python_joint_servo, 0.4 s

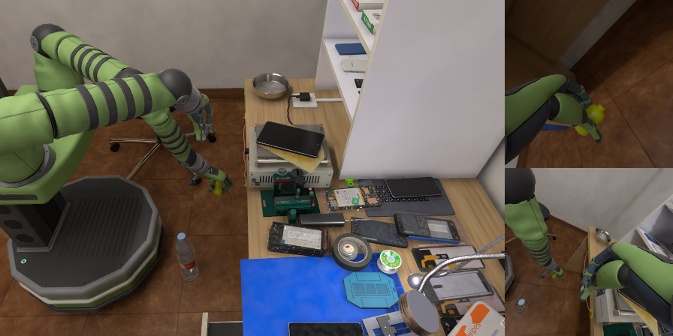R joints 48 41 70 106 -36 45 -42, 590 -169 925, 3 2 -100, 31 95 3, 13, tips 14 26 146, 23 53 144, 5 56 144. L joints -38 100 -34 91 32 -23 5, 591 82 400, -3 20 -98, -100 1 3, 41, tips 15 -11 147, 23 -67 145, 6 -67 144. Torso joints 365. Camera 708 -918 1560, 2 70 -72, 100 -3 1
right.servo_j([0.845, 0.720, 1.223, 1.853, -0.625, 0.786, -0.725])
right.gripper.move(0.013)
right.move_thumb(0.014, 0.026, 0.146)
right.move_index(0.023, 0.053, 0.144)
right.move_middle(0.005, 0.056, 0.144)
left.servo_j([-0.669, 1.743, -0.594, 1.590, 0.559, -0.397, 0.088])
left.gripper.move(0.041)
left.move_thumb(0.015, -0.011, 0.147)
left.move_index(0.023, -0.067, 0.145)
left.move_middle(0.006, -0.067, 0.144)
torso.move(0.365)

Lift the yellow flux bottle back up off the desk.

right.servo_j([0.844, 0.727, 1.212, 1.859, -0.633, 0.775, -0.726])
right.gripper.move(0.000)
right.move_thumb(0.016, 0.034, 0.147)
right.move_index(0.022, 0.048, 0.142)
right.move_middle(0.005, 0.053, 0.143)
left.servo_j([-0.665, 1.760, -0.598, 1.571, 0.563, -0.394, 0.092])
left.gripper.move(0.026)
left.move_thumb(0.015, -0.020, 0.147)
left.move_index(0.022, -0.059, 0.143)
left.move_middle(0.006, -0.062, 0.143)
torso.move(0.395)
